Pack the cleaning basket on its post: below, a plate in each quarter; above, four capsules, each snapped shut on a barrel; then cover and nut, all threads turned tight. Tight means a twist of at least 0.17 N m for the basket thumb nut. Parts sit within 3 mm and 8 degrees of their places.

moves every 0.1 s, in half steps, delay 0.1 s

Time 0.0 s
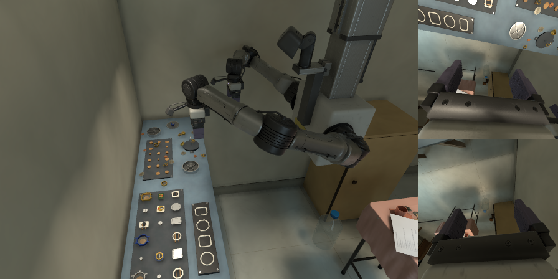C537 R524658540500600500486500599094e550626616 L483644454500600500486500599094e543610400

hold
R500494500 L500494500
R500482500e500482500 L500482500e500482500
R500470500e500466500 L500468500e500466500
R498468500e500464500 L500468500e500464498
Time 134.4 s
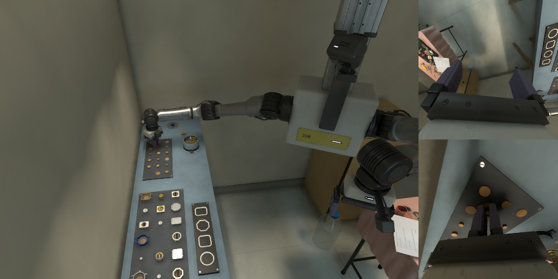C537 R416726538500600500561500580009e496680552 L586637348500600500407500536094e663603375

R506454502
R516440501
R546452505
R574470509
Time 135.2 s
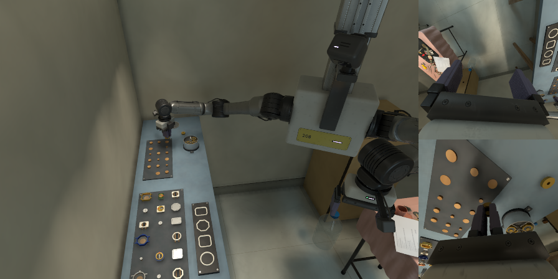C537 R436712540500600500561500580009e512685565 L586637348500600500407500536094e663603375

R598502510
R588502510
R560502506
R532500502
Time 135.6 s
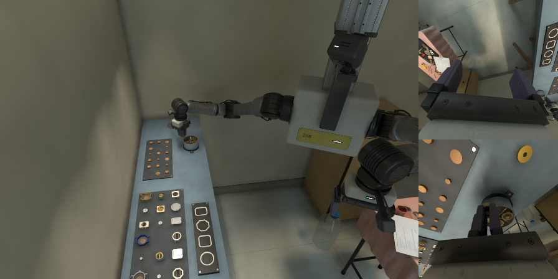C537 R459713542500600500561500579009e531692573 L586637348500600500407500536094e663603375

R512500501
hold
hold
hold
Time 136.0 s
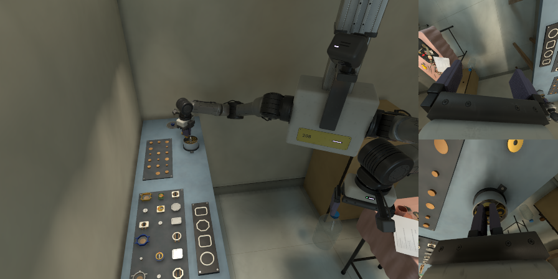C537 R461713543500600500561500579009e532692574 L586637348500600500407500536094e663603375

R502512496
R504524494
R506526494
R504520496500500500504
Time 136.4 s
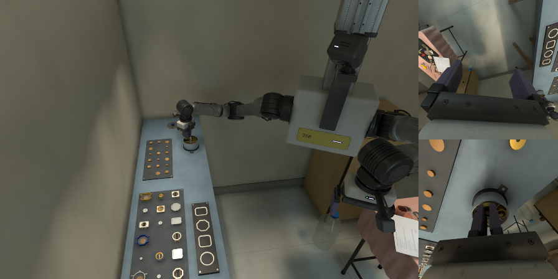C537 R462716542500600500561500579009e534694573 L586637348500600500407500536094e663603375

R500512500
R498506500
R500502500
hold
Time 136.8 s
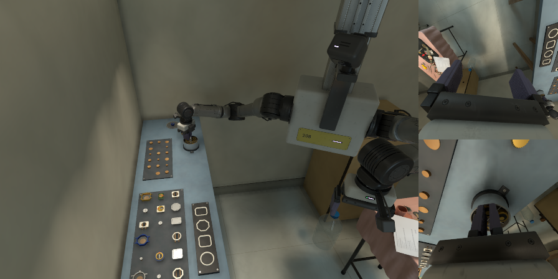C537 R462718542500600500561500579009e534694573 L586637348500600500407500536094e663603375

hold
hold
hold
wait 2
R496490502
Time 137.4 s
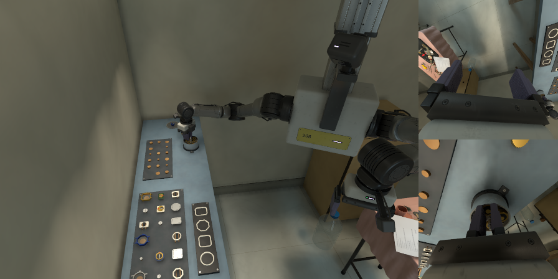C537 R462718542500600500561500579013e534694573 L586637348500600500407500536094e663603375

R489482509500500500518
R480484529
R471492550
R461496572
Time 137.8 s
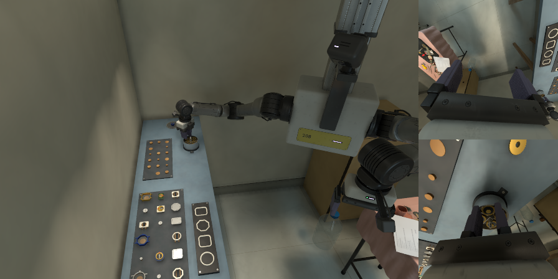C537 R460716544501600500561500579030e533693573 L586637348500600500407500536094e663603375

R452500587
R448500595
R448498597
R450500595
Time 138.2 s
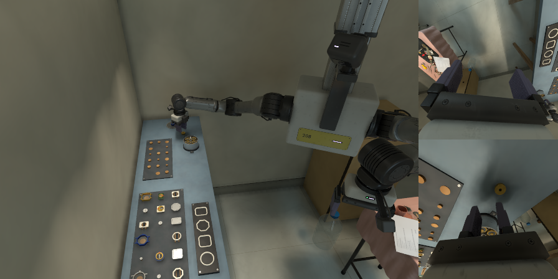C537 R449715565501600500561500579031e527685575 L586637348500600500407500536094e663603375

R450500595
R450500595502500502500
R452502591e447470481
R464518568e454486475
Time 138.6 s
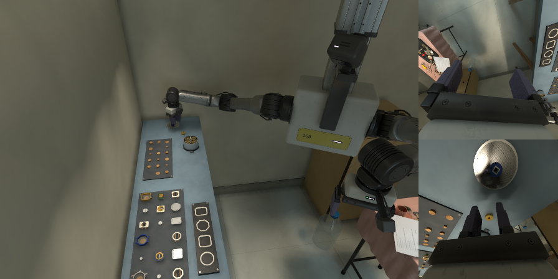C537 R439715583501600499561500579031e520678575 L586637348500600500407500536094e663603375

R475534542
R489536521
R497530508
R500518502
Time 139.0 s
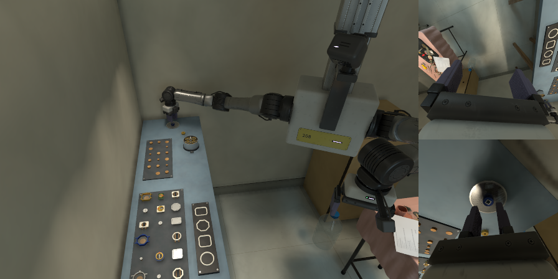C537 R434721594500600500561500579031e512676570 L586637348500600500407500536094e663603375

hold
hold
hold
hold
R500514500
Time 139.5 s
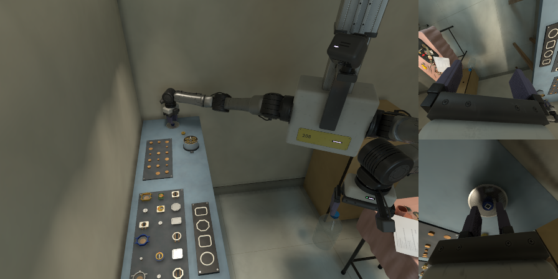C537 R434723594500600500561500580031e512677570 L586637348500600500407500536094e663603375

R498526500
R498526500
R500520500500500500488
R500512500
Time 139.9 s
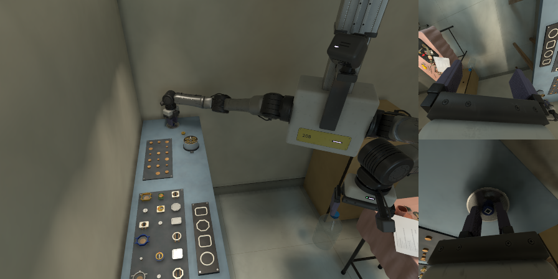C537 R433728594500600500561500579031e511679568 L586637348500600500407500536094e663603375

R500506500
hold
hold
hold
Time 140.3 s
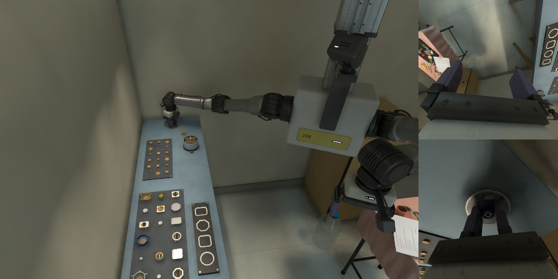C537 R433729594500600500561500579024e511679568 L586637348500600500407500536094e663603375

hold
hold
R500490500
R500478500
R500454498
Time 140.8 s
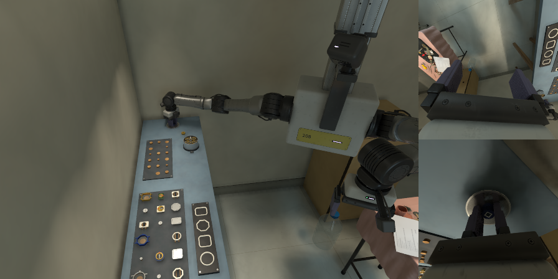C537 R434728594500600500561500579023e511679568 L586637348500600500407500536094e663603375

R505434492
R518428471
R531436448
R545460429
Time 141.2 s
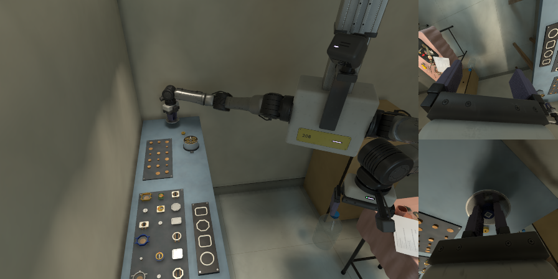C537 R435715591500600501561500579023e514677572 L586637348500600500407500536094e663603375

R551482417
R554494411
R554500409e540538503
R554502411
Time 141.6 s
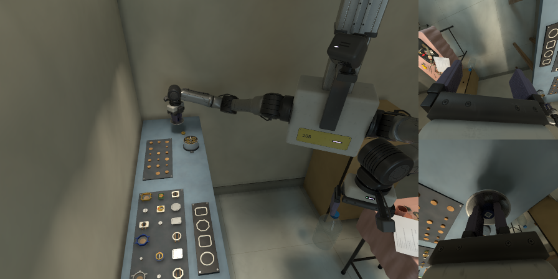C537 R445709574500600501561500579023e525684575 L586637348500600500407500536094e663603375

R554502409
R552502409498502500500e528514504
R552502411e523500510
R549502417e517490513
